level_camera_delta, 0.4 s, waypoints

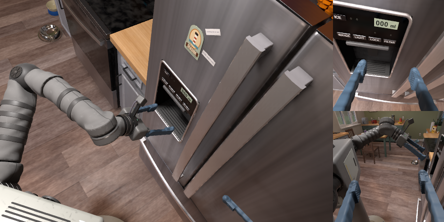R 213 678 75, -76 29 58, 58 -11 81, 124. L 83 766 419, 69 55 46, 56 0 -83, 91. Camera 1992, 11 86 51, 99 -13 0

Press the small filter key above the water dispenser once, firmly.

R500500500500500500500 L471478479499500501533
